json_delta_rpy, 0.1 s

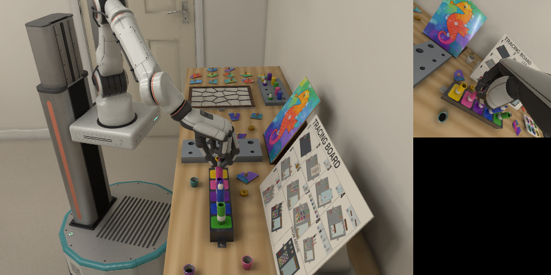R 597 -342 129, 12 -2 -99, 95 29 11, 5, tips 20 53 176, 34 77 179, 8 81 178, -14 60 82, -31 58 75. Base. Camera 833 -1225 766, -25 82 -52, 96 28 -2

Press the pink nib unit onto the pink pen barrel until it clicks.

{"arm": {"position": {"x": -0.1, "y": 0.0, "z": 1.0}, "grip": 0.00, "thumb": {"thumb_x": 0.2, "thumb_y": -1.0, "thumb_z": -0.1}}}
